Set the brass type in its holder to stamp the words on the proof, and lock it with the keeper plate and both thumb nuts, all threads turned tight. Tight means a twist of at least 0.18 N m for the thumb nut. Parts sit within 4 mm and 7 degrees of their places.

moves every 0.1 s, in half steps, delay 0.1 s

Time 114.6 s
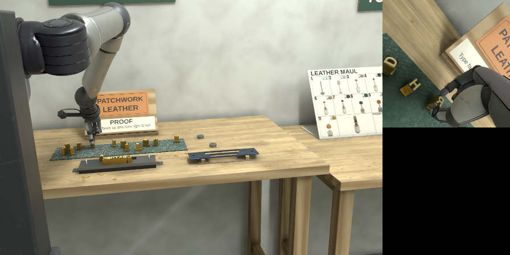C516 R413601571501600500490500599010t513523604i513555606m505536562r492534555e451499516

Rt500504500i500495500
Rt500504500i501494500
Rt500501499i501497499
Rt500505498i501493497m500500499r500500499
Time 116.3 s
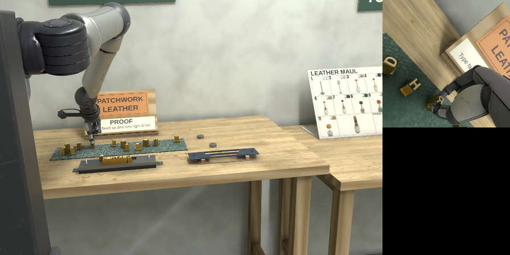C516 R413601571501600500490500599005t513526604i513550605m506537553r492535548e451499516

R498452499e509462489
R499446494
R509452476
R521464452500498500500
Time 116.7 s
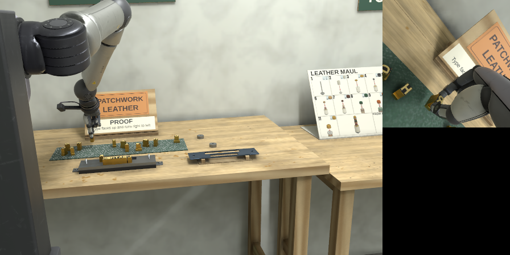C516 R413594571501600500490500599005t513527604i513551606m506538553r492536547e452494515

R539478418
R553490388500498500500
R561496369500498500500e605496451
R563498360e609502442
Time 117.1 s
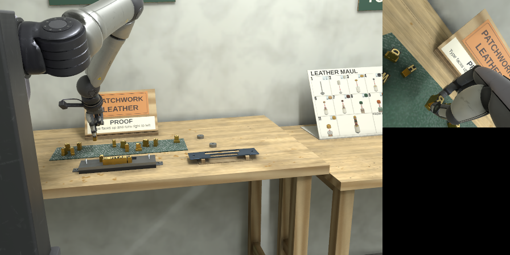C516 R420591558501600500489500599005t513527604i513551606m506538553r492536547e462489511

R561496359500496500500e608506434
R560498363e602510429
R551500381e586512433
R539502405498498499500e568514442
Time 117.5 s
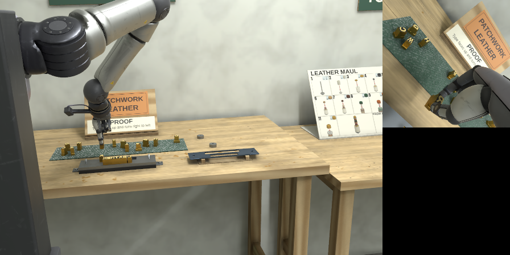C516 R431590536501600501487499599005t513527604i513551606m506538553r492536547e479490501

R522502441e540510463
Re521504481
hold
hold
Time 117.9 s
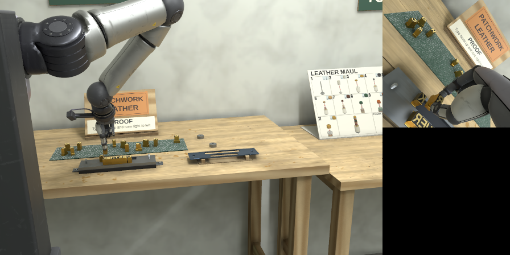C516 R435591527501600500487500599005t513527604i513551606m506538553r492536547e488492494

hold
R498498499
R498500499
R500508500494498501500
R500516500489496501500
R500524503486496501500
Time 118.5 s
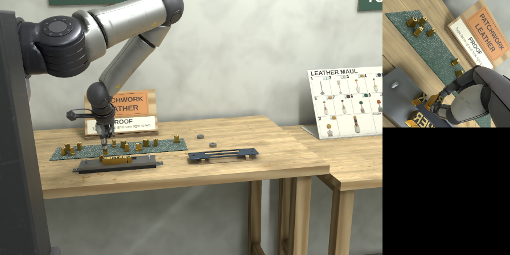C516 R435591527501600499487501599005t513527604i513551606m506538553r492536547e488492494

R499524504486496501500
R497520503490498500500
R499514502t500510497i502489496
R498510499
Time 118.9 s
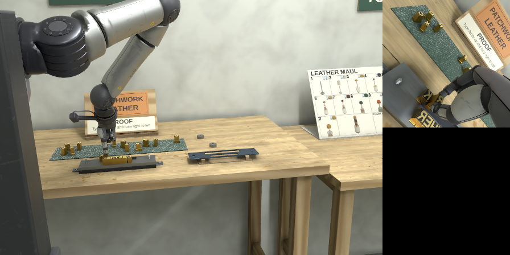C516 R435595527501600492484508598005t513527604i513551606m506538553r492536547e485491496

R498508499
R499506502
R497504503
R497504500506500502500
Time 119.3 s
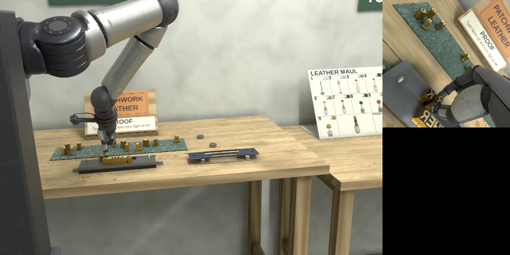C516 R435597527501600491484509598005t513527604i513550605m506538553r492536547e485492497

R498504496512500502500
R496504492516500503500
R496504492517500501500
R494504492514500501500
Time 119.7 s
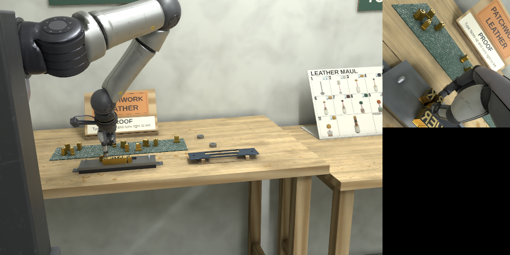C516 R435598527500600496484504599005t513527604i513550605m506538553r492536547e487495496

R492504494
R494502495
hold
hold
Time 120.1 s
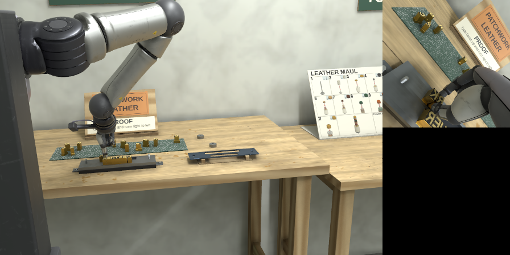C516 R434598527500600502484498599004t512527604i513551605m506538553r492536547e488499496

Rt500499500i499502500
Rt500499500
Rt500499500i500502500
Rt501500500i500502500
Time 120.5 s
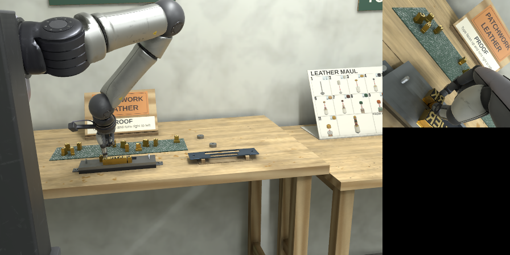C516 R434598526499600502484498599005t511528604i513554606m506538553r492536547e488499496

Ri500502500
Ri499502500
Ri499502500
Ri500502500
